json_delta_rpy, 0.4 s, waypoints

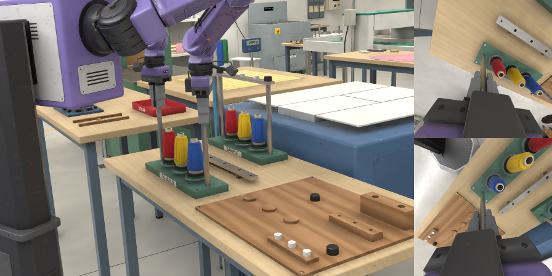R 394 -198 213, 0 0 -100, 86 51 0, 15. L 524 85 212, 0 0 -100, -14 -99 0, 15. Base. Camera -784 -1089 534, 77 58 -25, 59 -81 -6

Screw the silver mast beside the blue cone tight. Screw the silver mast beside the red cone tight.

{"right": {"position": {"x": 0.6, "y": 2.8, "z": 0.0}, "rotation": {"roll": 0.0, "pitch": 0.0, "yaw": -63.5}, "grip": 0.00}, "left": {"position": {"x": -0.9, "y": 0.2, "z": 0.2}, "rotation": {"roll": 0.0, "pitch": 0.0, "yaw": -62.0}, "grip": 0.00}, "base": {"forward": -0.2, "left": 0.0, "turn_left": 0.0}}
